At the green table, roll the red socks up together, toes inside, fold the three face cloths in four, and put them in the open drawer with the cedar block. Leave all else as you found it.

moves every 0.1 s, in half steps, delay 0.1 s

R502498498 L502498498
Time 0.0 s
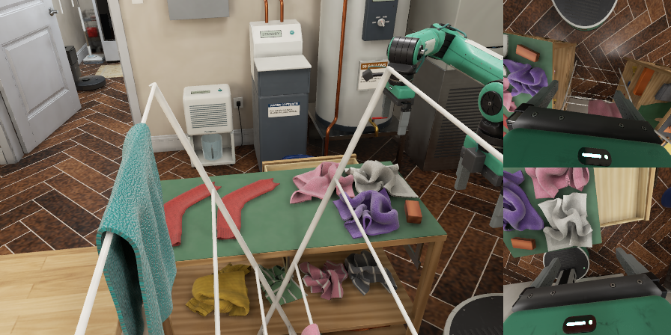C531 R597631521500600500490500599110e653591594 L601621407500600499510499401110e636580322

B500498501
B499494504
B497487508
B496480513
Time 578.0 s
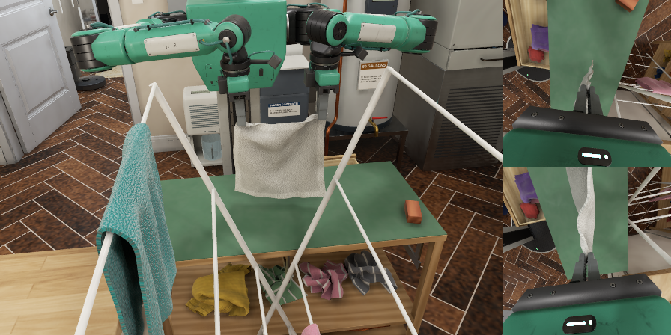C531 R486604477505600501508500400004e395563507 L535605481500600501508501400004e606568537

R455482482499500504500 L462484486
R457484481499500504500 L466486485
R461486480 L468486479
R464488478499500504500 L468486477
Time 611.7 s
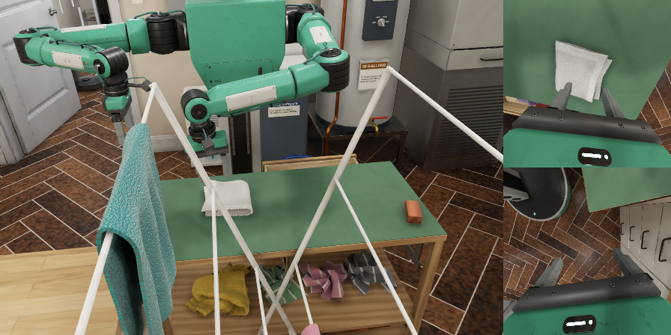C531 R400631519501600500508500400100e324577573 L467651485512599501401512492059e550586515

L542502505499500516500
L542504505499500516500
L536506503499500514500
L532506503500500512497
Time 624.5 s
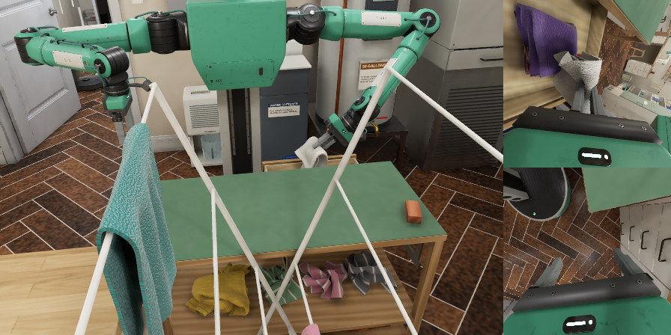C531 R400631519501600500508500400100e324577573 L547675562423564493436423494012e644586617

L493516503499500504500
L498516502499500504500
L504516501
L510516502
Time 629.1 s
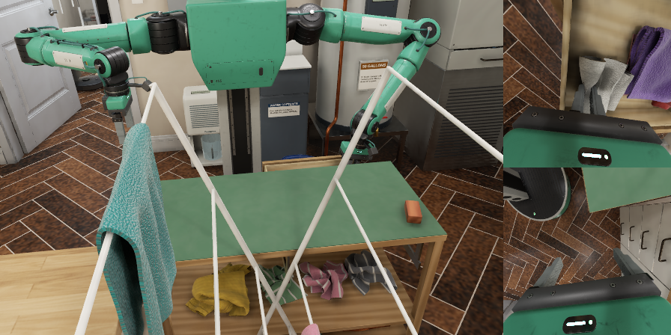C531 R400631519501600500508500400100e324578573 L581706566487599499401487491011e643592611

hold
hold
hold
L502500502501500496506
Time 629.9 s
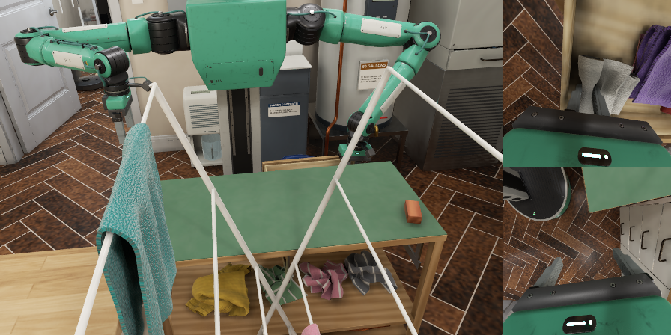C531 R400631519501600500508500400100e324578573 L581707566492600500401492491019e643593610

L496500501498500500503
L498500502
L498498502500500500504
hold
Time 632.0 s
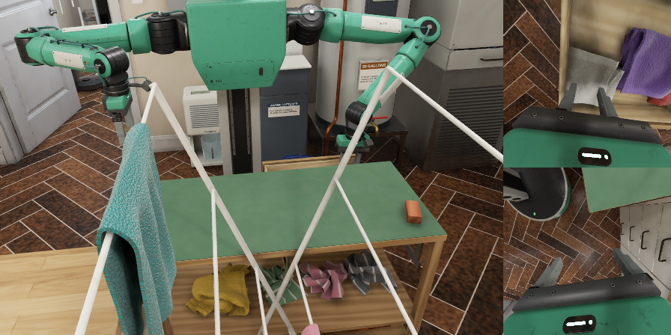C531 R400631519501600500508500400100e324578573 L579698566492600500401492491041e644590613

hold
hold
L502500502
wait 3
L498474502498510502500
L496450499498518502500
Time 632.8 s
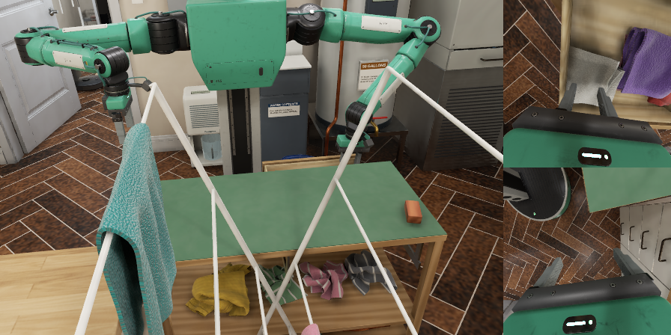C531 R400631519501600500508500400100e324578573 L579697566492600500401492492041e644588614

L496440497498522502500
L496444497498524502503
L496446497498524500500
L497448495496524499500
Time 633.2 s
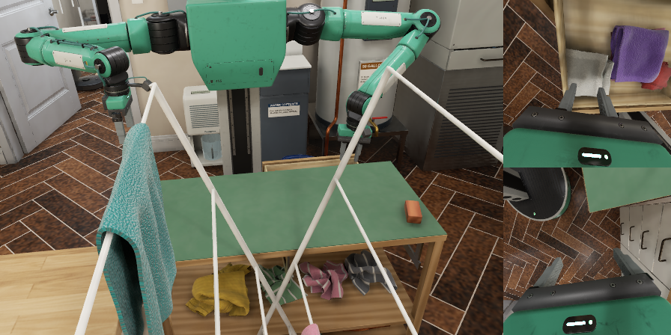C531 R400631519501600500508500400100e324578573 L579685565491600499401491509044e644583619

L499450494496526501500
L499454494498526502500
L500456492498528500500
L500458490496528499500
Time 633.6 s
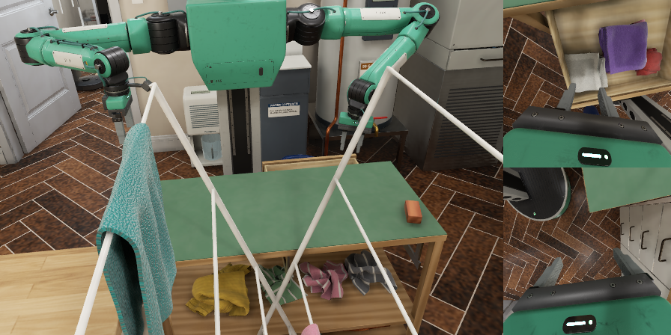C531 R400631519501600500508500400100e324578573 L578674563490600499405491529044e644579622

L500460488496530501503
L500466490496528499500
L499478494498516500500
hold
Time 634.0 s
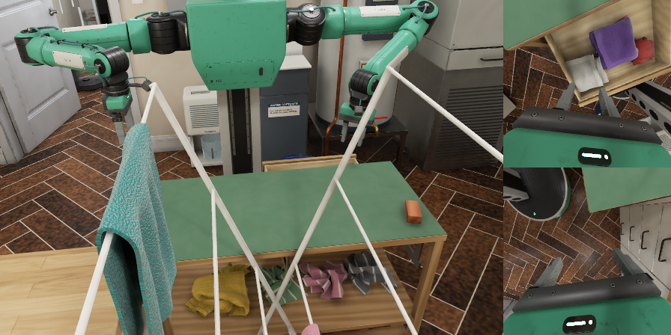C531 R400631519501600500508500400100e324578573 L578666561491600498413493548047e644578624

hold
hold
hold
hold
L502484490498514500500
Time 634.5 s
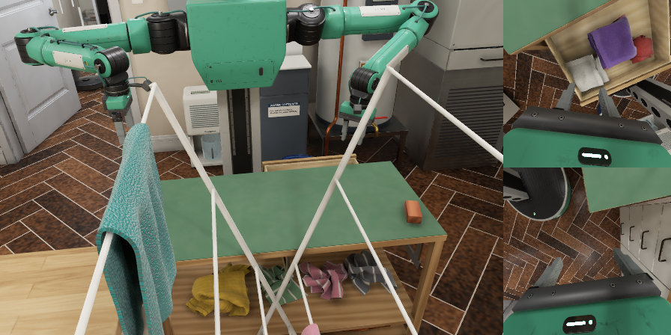C531 R400631519501600500508500400100e324578573 L578666560490600498413492548047e644578624

L504468478494530499500
L504464472494534499500
L504466468494536499503
L506468462494536499500
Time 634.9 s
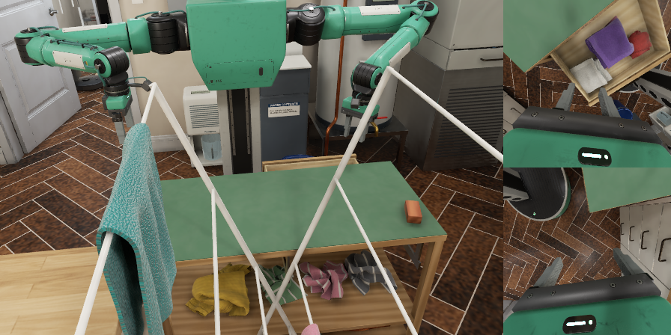C531 R400631519501600500508500400100e324578573 L579659554490599497427495568050e644578623

L506470460495536497500
L508472459495536497500
L509474457495536497500
L507480457495536497500
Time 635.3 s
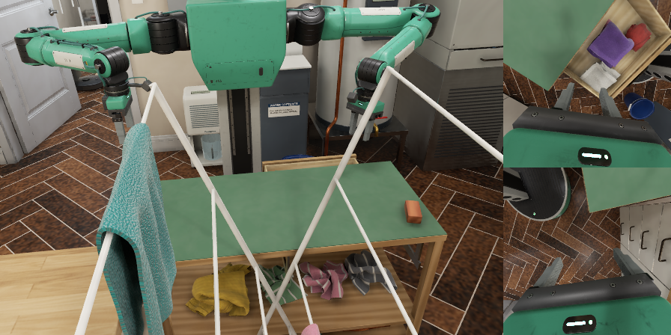C531 R400631519501600500508500400100e324578573 L581653545491600496449499586050e644580617

L507484458495536497503
L508488459495536497500
L508490459495536497500
L508492459495534497500
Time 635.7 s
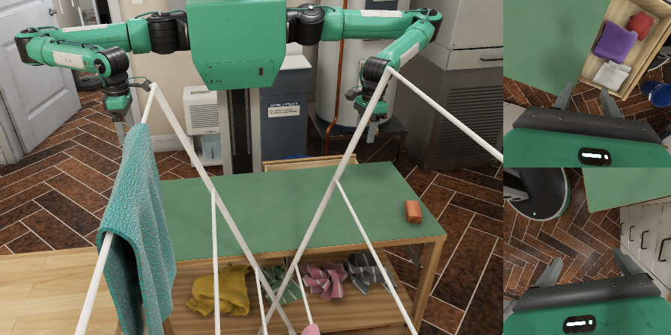C531 R400631519501600500508500400100e324578573 L583651535492600494474503596053e644583611

L508494459494534499500e498504469
L509494455492534498500
L510494453493534496500
L509496455493532496500
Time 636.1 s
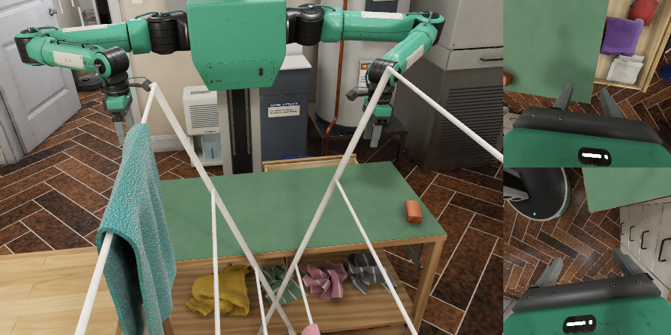C531 R400631519501600500508500400100e324578573 L585650525492599492500508600053e644584605

L510496453492532498503
L510494451492534498500
L510494451491534496500
L510496453491534496500
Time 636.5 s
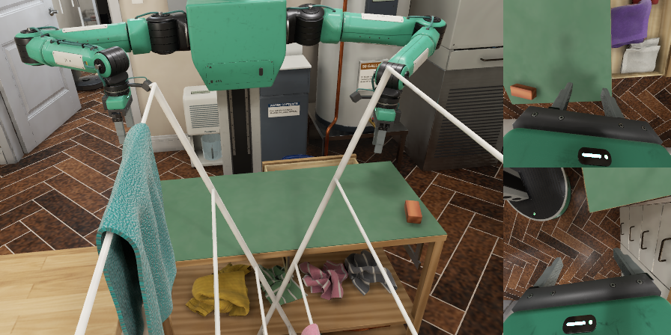C531 R400631519501600500508500400100e324578573 L587649514491599488525513596056e643586598

L510496453491534496500
L512496453491532494500
L509496455491532494500
L509496457491534494500
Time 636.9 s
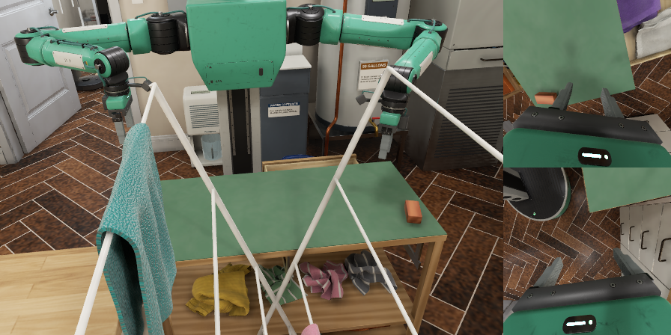C531 R400631519501600500508500400100e324578573 L590649504492598485549518585056e641588592

L511498457491534494500
L510498459491534494500
L510498461491534492500
L510500463491534492500
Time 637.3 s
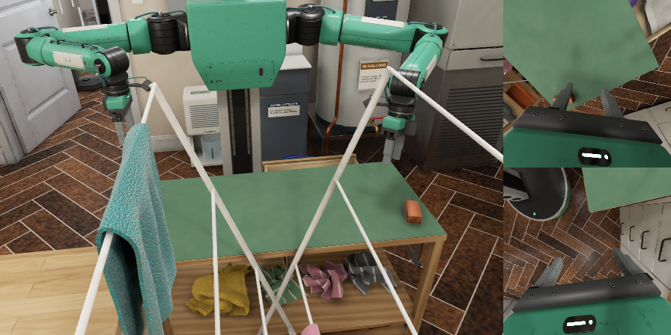C531 R400631519501600500508500400100e324578573 L592649494492598481570519569056e640589587

L507500465491534492500e493498476
L509502465494532491500
L509504465494532491500
L509508465492534490500
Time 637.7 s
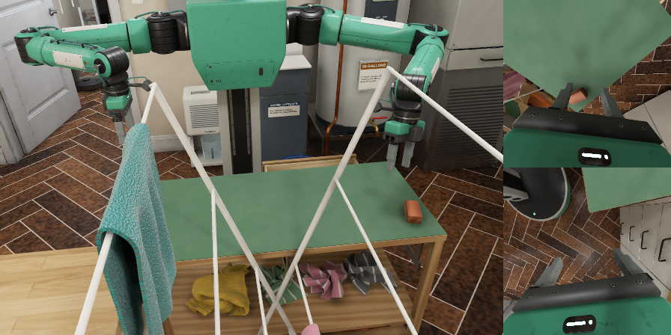C531 R400631519501600500508500400100e324577573 L594650486493597478586517547056e638589582

L511508468492534490500
L509510467492534490500
L509510467492534490500
L508512469494534491500
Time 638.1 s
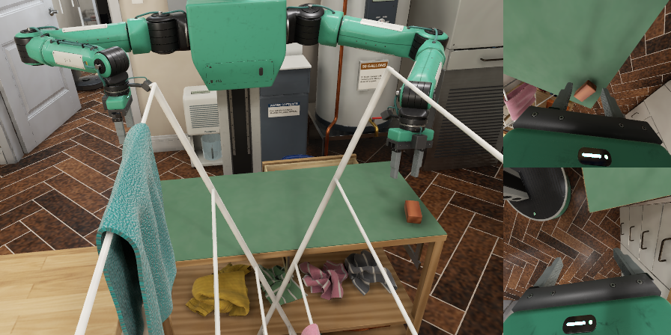C531 R400631519501600500508500400100e324577573 L596652478493596475597512522056e636591578

L508514469494534491500
L510514471492534488500
L510514471492534488500
L510514473492534488500
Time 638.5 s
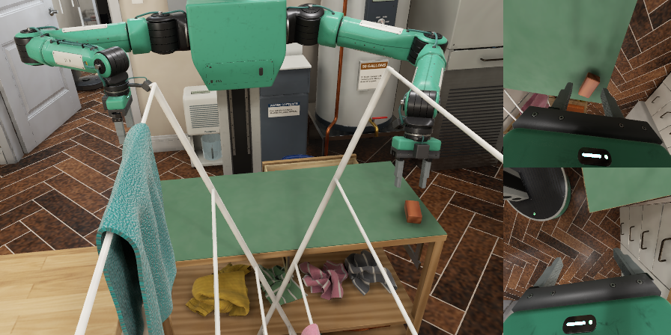C531 R400631519501600500508500400100e324577573 L598656471494596472600505496056e634593574

L507514475494534489500
L503508484495520493500
hold
hold
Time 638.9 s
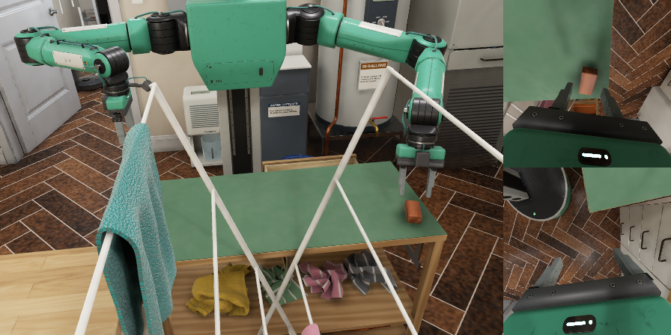C531 R400631519501600500508500400100e324577573 L599658467495595470598499480056e633594572

L502496502500500500500
hold
hold
L498514498
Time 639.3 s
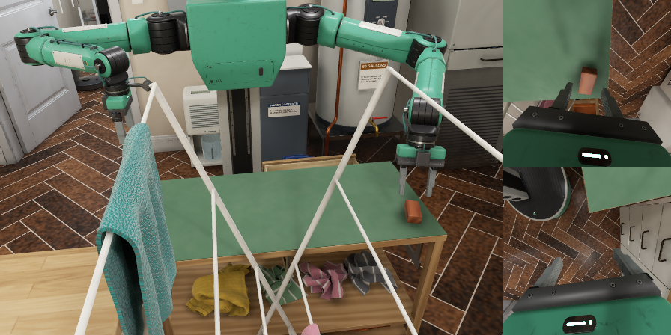C531 R400631519501600500508500400100e324577573 L599658467495595470598499480056e633594572

L497530495500500500497
L497536493
L497534493
L499526496
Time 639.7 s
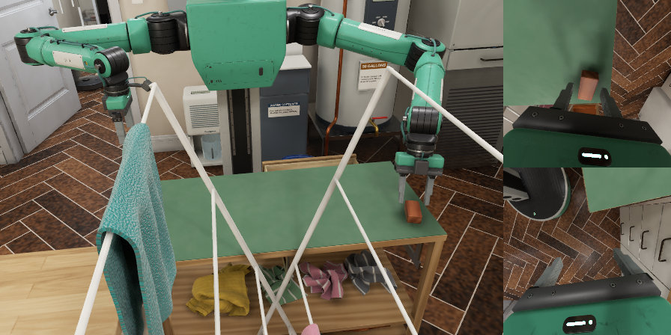C531 R400631519501600500508500400100e324577573 L599665466494595470598499480053e631597569

L501516496500500500497
L500512498
L500510500
L500506500
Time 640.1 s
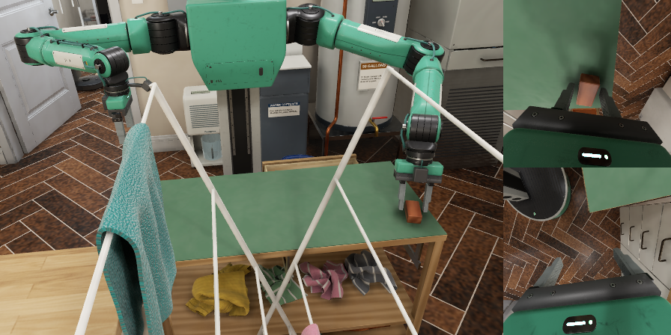C531 R400631519501600500508500400100e324577573 L599669465494595471598499480050e630598568

hold
hold
L499498504498500500472
hold
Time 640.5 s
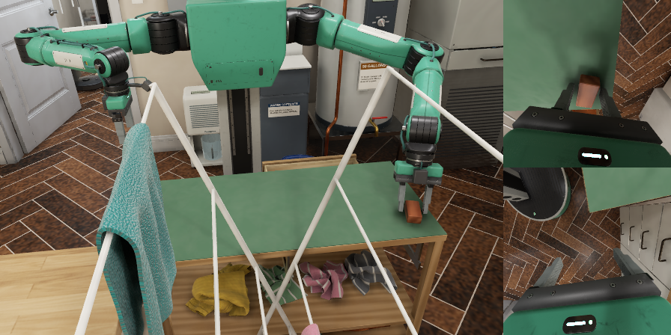C531 R400631519501600500508500400100e324577573 L599669465495595470598499480049e630598568

L502498502
hold
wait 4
L500496502
hold
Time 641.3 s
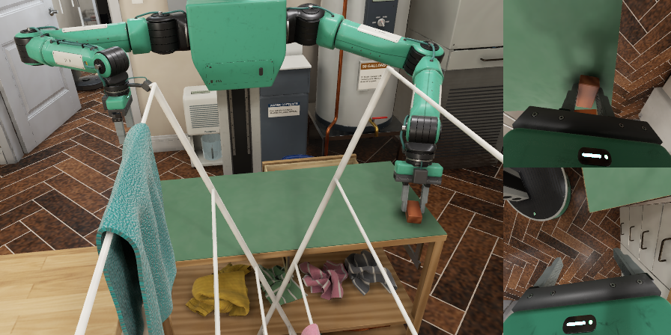C531 R400631519501600500508500400100e324577573 L599669465495595470598499480033e631598569

hold
hold
L500482502
L499464504
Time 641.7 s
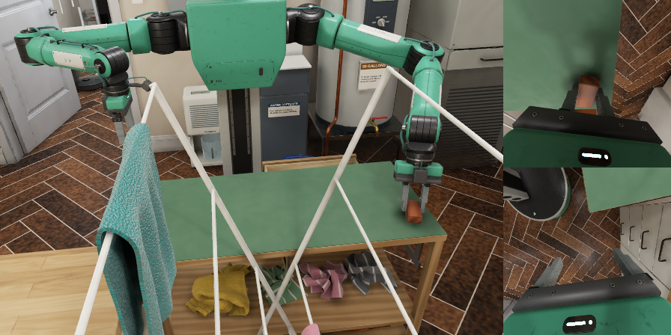C531 R400631519501600500508500400100e324577573 L599668465495595470598499480033e631598569

L498458508502500500500
L498462510
L500466508
L500470510
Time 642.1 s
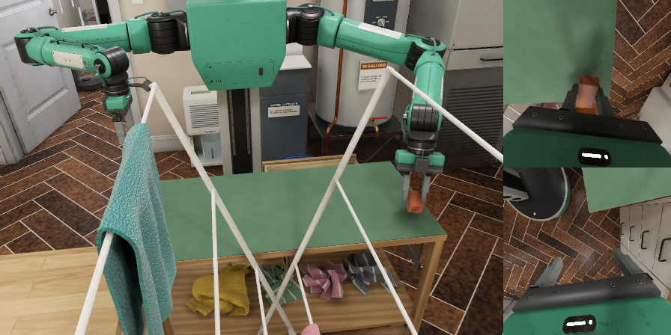C531 R400631519501600500508500400100e324577573 L599660466494595471598499480033e632595570

L499474514502500500500e504482501
L499478516e504488503
L495484524502500500500e506492509
L493488533504498501500
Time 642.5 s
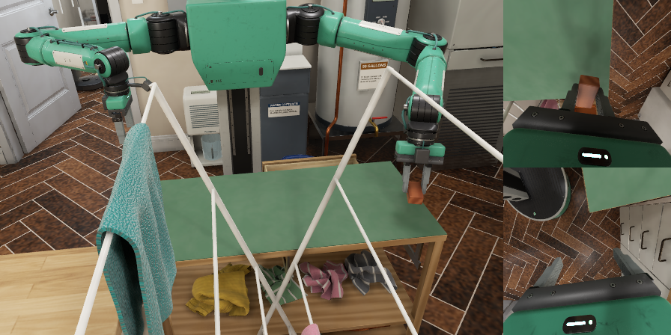C531 R400631519501600500508500400100e324577573 L598655470494596472598500480033e634592572

L490488547504496501500
L486490560505494503500
L481492572507492504500
L479492581507492504500
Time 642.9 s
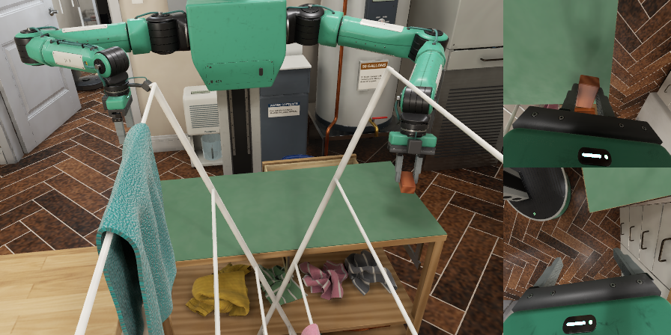C531 R400631519501600500508500400100e324578573 L595653482494597475599502484033e637590580

L478494589507492504500
L475494591507490504500
L475496593510490502500
L476496589510492502500
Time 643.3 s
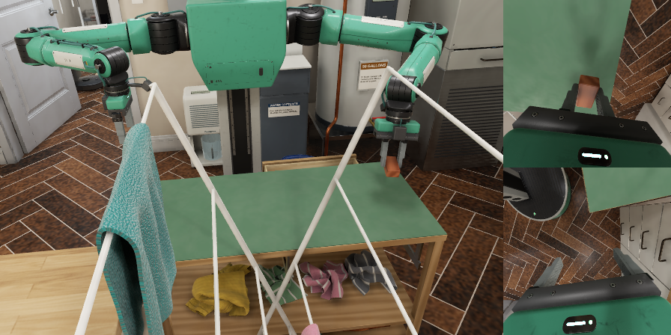C531 R400631519501600500508500400100e324578573 L590652501494598480600505492033e641588592

L479496583508492502500
L480498580506490501500
L480502576506492499500
L481504574506492499500
